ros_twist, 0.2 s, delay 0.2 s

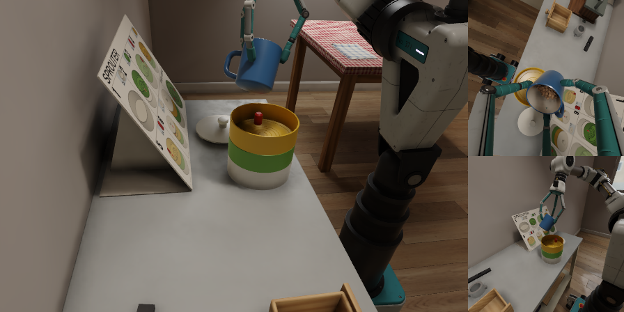R 395 18 1127, 5 34 -94, 100 -8 2, 71, tips 0 -39 199, 36 20 200, -37 24 199. Camera 504 636 1336, -9 -81 -58, -100 7 6

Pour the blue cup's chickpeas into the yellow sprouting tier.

twist: {linear: {x: 0.001, y: 0.063, z: -0.161}, angular: {x: 0.03, y: -0.17, z: 0.20}}
gripper: {position: 0.056}
thumb: {thumb_x: 0.000, thumb_y: 0.000, thumb_z: 0.000}
index: {index_x: 0.000, index_y: 0.000, index_z: 0.000}
middle: {middle_x: 0.000, middle_y: 0.000, middle_z: 0.000}
